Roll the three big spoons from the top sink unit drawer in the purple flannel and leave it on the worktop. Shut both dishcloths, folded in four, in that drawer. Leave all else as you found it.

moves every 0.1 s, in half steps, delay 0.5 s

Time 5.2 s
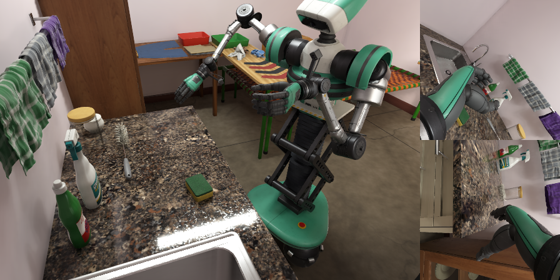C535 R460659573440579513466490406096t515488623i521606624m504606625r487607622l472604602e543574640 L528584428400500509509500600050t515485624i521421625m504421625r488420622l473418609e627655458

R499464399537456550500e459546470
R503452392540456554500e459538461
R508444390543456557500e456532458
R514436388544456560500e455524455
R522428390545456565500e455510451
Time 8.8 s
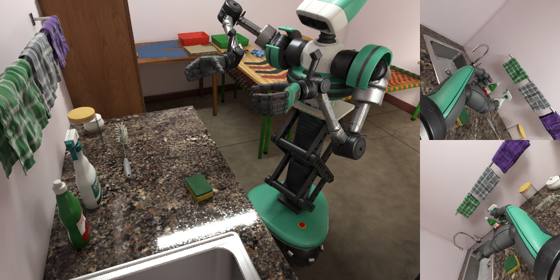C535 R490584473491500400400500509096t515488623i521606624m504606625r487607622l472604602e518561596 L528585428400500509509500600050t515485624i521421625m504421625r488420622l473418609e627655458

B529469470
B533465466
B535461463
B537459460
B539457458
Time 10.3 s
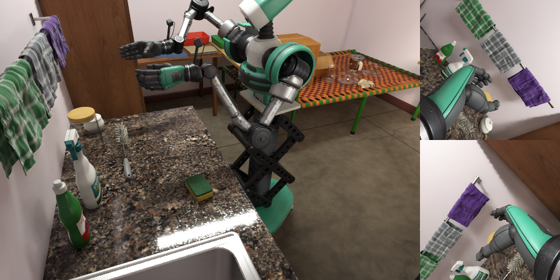C535 R413585534460500408408500540096t515488623i521606624m504606625r487607622l472604602e480561641 L434585479408500540540500592050t515485624i521421625m504421625r488420622l473418609e542655476

hold
hold
hold
hold
hold
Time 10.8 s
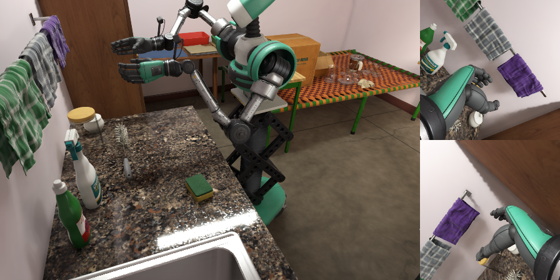C535 R400585548455500411411500545096t515488623i521606624m504606625r487607622l472604602e473561652 L419585493411500545545500589050t515485624i521421625m504421625r488420622l473418609e522655484

hold
hold
hold
R494498499
R470492498
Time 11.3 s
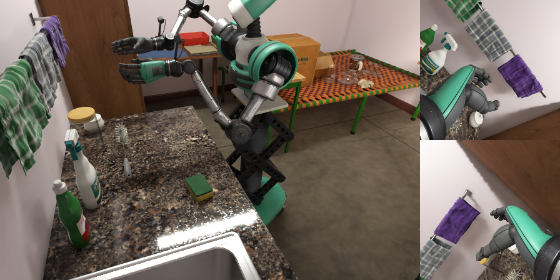C535 R401585548455500411411500545096t515488623i521606624m504606625r487607622l472604602e473561652 L419584492411500545545500589050t515485624i521421625m504421625r488420622l473418609e523655484

R441484497
R423478497
R425478498500498500500
R442482500
R469490500
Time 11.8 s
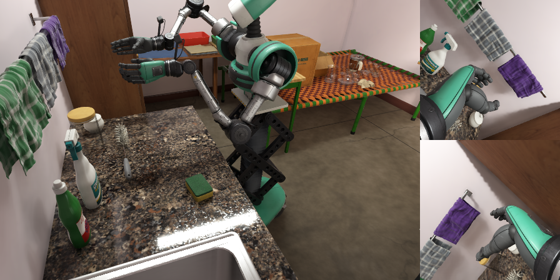C535 R400584547455500411411500545096t515488623i521606624m504606625r487607622l472604602e473561652 L420584492411500545545500589050t515485624i521421625m504421625r488420622l473418609e522655484

hold
hold
R502498501
hold
hold
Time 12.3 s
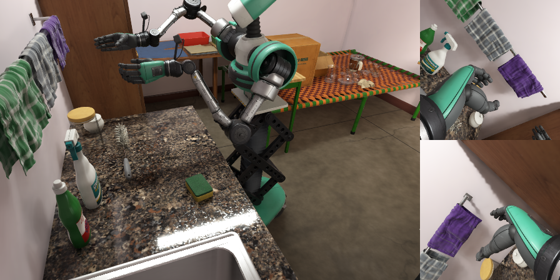C535 R383580547456500410410500544096t515488623i521606624m504606625r487607622l472604602e469561647 L419585492411500545545500589050t515485624i521421625m504421625r488420622l473418609e522655484

L468502488t500497500i500503500m500503500r500503500l500503500
L436504477t500495500i500505500m500505500r500505500l500505500e471478495
L420506471i500505500m500505500r500505500e468468484
L419506470t500496500i500505500m500505500r500505500l500505500e471462474
L420506468t500496500i500505500m500505500r500505500l500505500e467462481
L421506469e463464493
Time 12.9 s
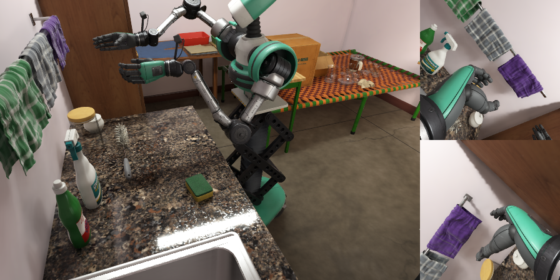C535 R382579547456500410410500544096t515488623i521606624m504606625r487607622l472604602e469561647 L419584492411500545545500589050t515485624i521421625m504421625r488420622l473418609e522655484

L423506470500498500500m500501500e462462501
L422504472t501487497i500507498m500503499e462454495
L420504471t500498500i500501500m500501500e463446488
L420506468t500491498i500505499m500503499e462442492
L421506469502498501500t499506502i500496501m500499501e462436495
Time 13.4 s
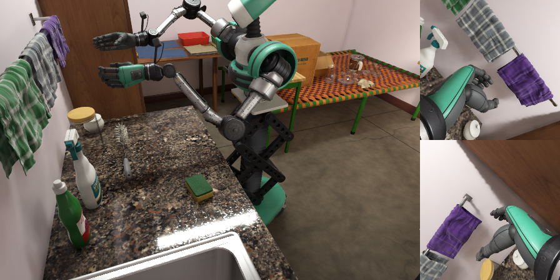C535 R382580547456500410410500544096t515488623i521606624m504606625r487607622l472604602e469561647 L402586486411500546546500589039t515480624i521427625m504427625r488426622l473424609e515647480

L427506472t499504501e462434501
L454502481
hold
Lt500501500
hold
